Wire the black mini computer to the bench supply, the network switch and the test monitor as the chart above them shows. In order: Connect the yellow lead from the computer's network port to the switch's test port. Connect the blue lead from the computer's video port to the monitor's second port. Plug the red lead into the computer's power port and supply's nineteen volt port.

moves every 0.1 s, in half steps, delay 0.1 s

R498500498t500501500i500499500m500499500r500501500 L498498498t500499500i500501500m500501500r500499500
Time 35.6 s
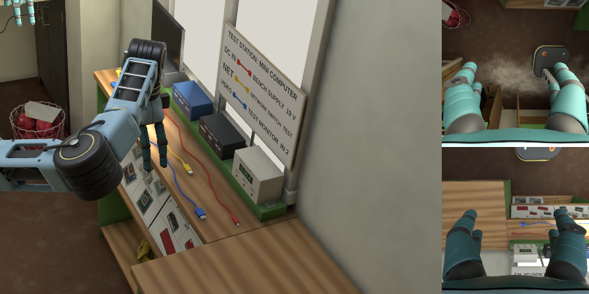C536 R478716539500600500454500589112t519434631i519566631m481566631r481434631e460674466 L378713683500600500546500411112t519566631i519434631m481434631r481566631e311665646

R499510510507502507500t500512500i500488500m500488500r500512500 L512518485489490492500t500488500i500512500m500512500r500488500
R498526530520502517500 L533548468472476480500
R500538546531506526500t500511500i500489500m500489500r500511500 L553572451457460472500t500489500i500511500m500511500r500489500
R503544555538508529500t500510499i500490499m500490499r500510499 L564578442450452469500t500489500i500511500m500511500r500489500
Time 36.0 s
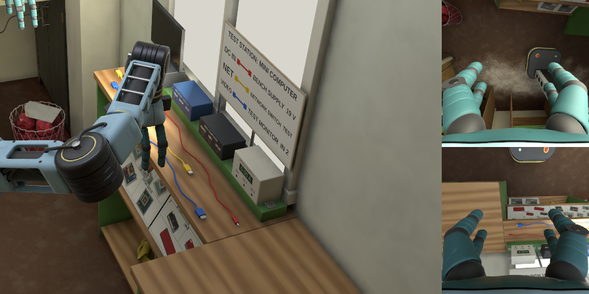C536 R478719542495600506455492589095t519445631i519556632m481556632r481444632e461675466 L381717680506599492552490415096t519555631i519444631m481444631r481556631e311667647

R508542558542512530500t500511500i500490500m500490500r500510500 L569570439445448470500t500489500i500511500m500511500r500489500
R510538558545514528500t500511500i500489500m500489500r500511500 L569560437445446472500t500489500i500511500m500511500r500489500
R515532556545518526500t500512500i500489500m500489500r500511500 L571550439443444474500t500489500i500511500m500511500r500489500
R519528557545520524500t500510500i500489500m500489500r500511500 L570540443442444478500t500490500i500511500m500511500r500489500
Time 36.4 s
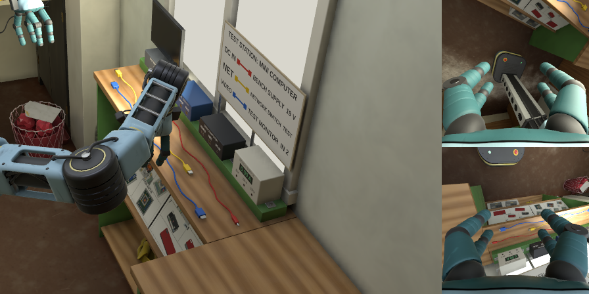C536 R479726553479594528464466587072t519457631i519545631m481545631r481455631e463681466 L393729669528590467569458442072t519543631i519455631m481455631r481545631e311674650

R525524556546522520500t500505500i500496500m500496500r500504500 L574532447440444480500t500496500i500504500m500504500r500496500
R529520556546524518500t500503500i500496500m500496500r500504500 L575524454440442482500t500497500i500504500m500504500r500496500
R533514553544526516500t500504499i500495499m500495499r500505499 L576516460440442484500t500496499i500505499m500505499r500494499
R535510551545528514500t500512498i500482497m500482497r500518497 L576508464441442486500t500486497i500520496m500520496r500480496
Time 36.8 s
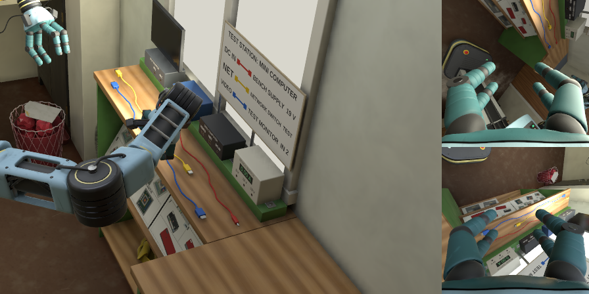C536 R483730563473580553480441579057t519465631i519538631m481538631r481462631e464688465 L406734661550572452576437484058t519536631i519462631m481462631r481538631e311679653

R538506549543532512500t500504499i500493499m500493499r500507499 L577502470441444486500t500495499i500508499m500508499r500492499
R540502548543534510500t500497500i500502500m500502500r500498500 L578498478441444488500t500503500i500498500m500498500r500502500
R542496544541536508500t500493501i500507501m500507501 L579494486439442490500
R545494542540538505500r500494501 L578492490439442492500t500505501i500493501m500493501r500507501
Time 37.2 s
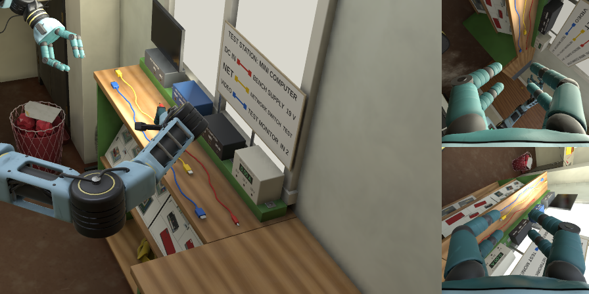C536 R489730572479564574497424565046t519469630i519530630m481530630r481470630e464693464 L420734656570551450569434530045t519531630i519470630m481470630r481529630e313684656

R547490539538540505500 L575488496438444494500
R548490537536542505500 L574486502438444496500
R546488532532544504500 L574486506438444496500
R545488528530546504500 L572486508436444497500
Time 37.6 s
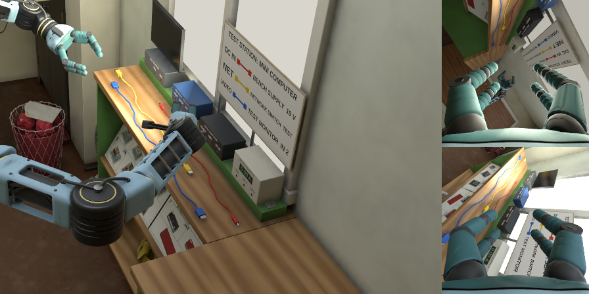C536 R498729580495546588512412547052t519466631i519534631m481534631r481465631e464697463 L433732656586533460551450570053t519534631i519466631m481466631r481534631e315689658

R541492524524548505500e501476508 L569488511435446501500
R537494521519550509500e505438521 L565490513435446503500
R528496514513542508500e504418529 L553492511445456503500
R517498506507530505500 L535494507461468503500
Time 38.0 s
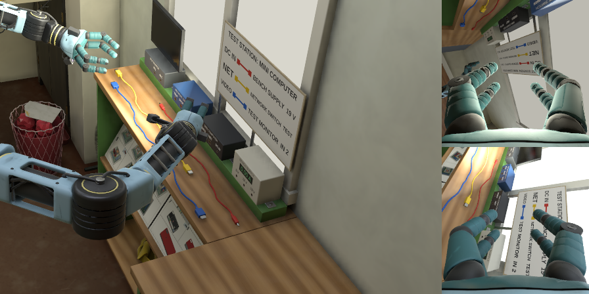C536 R505728584518535592526408530053t519466631i519534631m481534631r481465631e465695465 L445730658595522478526482595053t519534631i519466631m481466631r481534631e319696661

R510500499504520503500 L522496503475480503500
R506500497500514502500 L514496502484486502500
R504500497499512504500 L510498501486488502500
R504502499497512504500 L510500499488488502500
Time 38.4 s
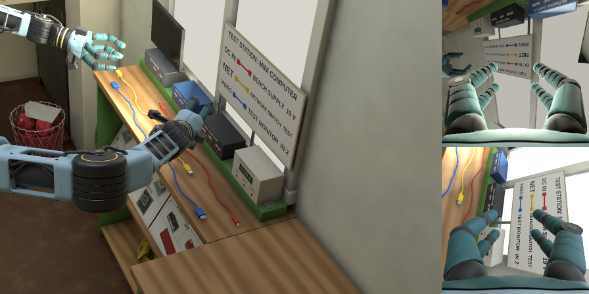C536 R507728585528534590531408525052t519466631i519534631m481534631r481465631e465684468 L449730659597521486515497599053t519534631i519466631m481466631r481534631e321699662

R504502499497512504500 L508500499488490502500
R504502499499512504500 L510498501488490502500
R502502498499510504500 L510496501486490502500
R502504500499512504500 L512498500483488504500
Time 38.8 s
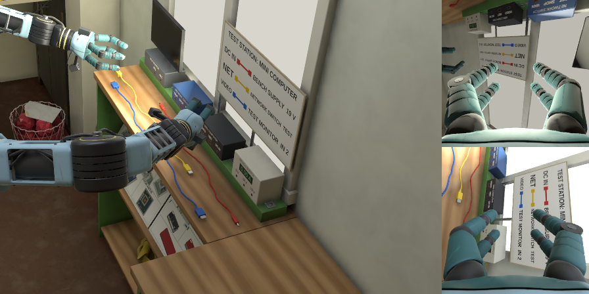C536 R508728585533535588535409523052t519466631i519534631m481534631r481465631e464677472 L451730660597521491508505600053t519534631i519466631m481466631r481534631e323700662

R500510498495520509500e490448543 L520500499471478508500e523508509
R499518496488532515500e489444549 L531506498454468514500e535508513
R491526493481538520500e487448549 L535508493441460518500
R482536487474538525500e488456547 L534514486434456523500
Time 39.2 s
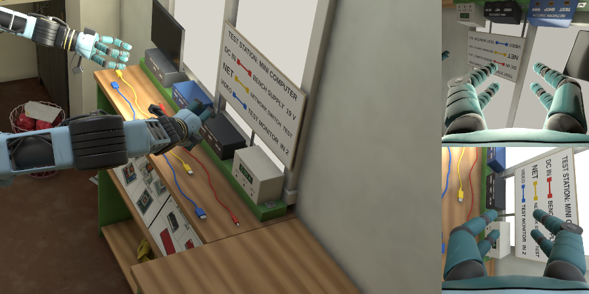C536 R509730585541540582543412521052t519466631i519534631m481534631r481465631e463670477 L455730661597524499495523597053t519534631i519466631m481466631r481534631e325702663

R468540484470534528500e486456546 L527518477436456526500
R456542480466530530500e482456546 L522520471436458528500
R445540476463526531500e477454547 L513522463437458532500
R437536475463522533500e473452549 L504522458437458534500
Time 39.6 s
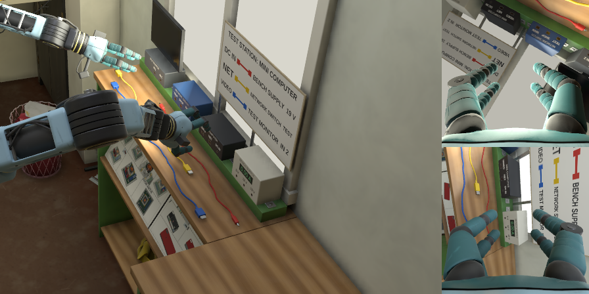C536 R504737582548559565560424524053t519465631i519534631m481534631r481465631e461663484 L460734658591540511467554577053t519534631i519466631m481466631r481534631e334704666

R429532474463520533500e473456547 L495524451440458538500
R423526475463516533500e483472534 L485526446442458541500
R419522475463512535500e498494516 L476526440444458543500
R417516475463508535500e512516502 L466522437447458545500
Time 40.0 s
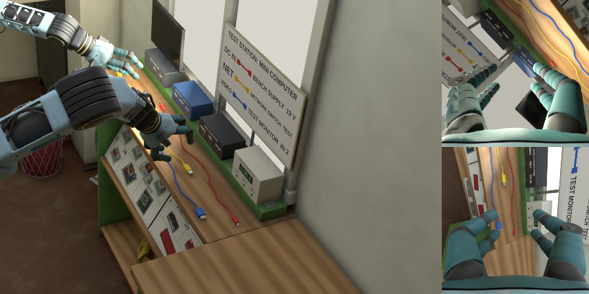C536 R493743578542578546575442530053t519465631i519534631m481534631r481465631e457657490 L459739650577563513439566544053t519534631i519466631m481465631r481534631e343705667

R415510472465506536500e521530491 L457520434451456548500
R415504472465502534500e526540489 L447516432453454550500
R415498472467500532500e527542492 L438510433459452551500e555490497
R417492473467500532500e522534499 L430506434463450553500e553488495
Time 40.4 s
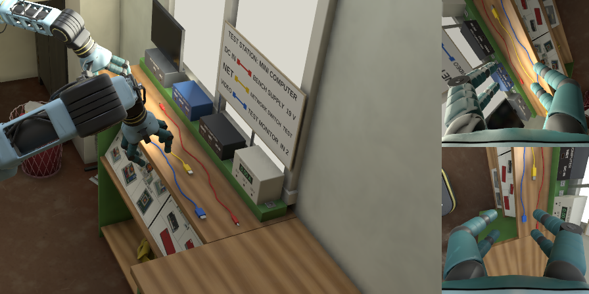C536 R479745573527592527585464537053t519465631i519534631m481534631r481465631e459660489 L451743639554584509416554508053t519534631i519465631m481465631r481534631e351705667

R419486471470498530500e513518508 L424500437468448556500
R421484471470496530500e504506515 L418494438472448559500
R421480471472494528500 L411484442478446560500e549478493
R427478472472494527500 L410478446484450558500
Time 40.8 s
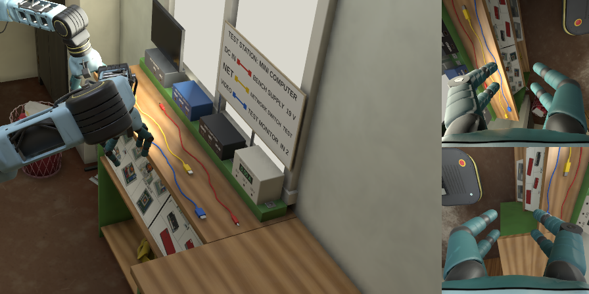C536 R466743568511599510589486543053t519465631i519534631m481534631r481465631e461663490 L438743629524597503406524474053t519534631i519465631m481465631r481534631e359703666

R446482481481496520500 L434480463490464543500
L464488479
L487496492
R498498498498500502500 L496500497499496504500
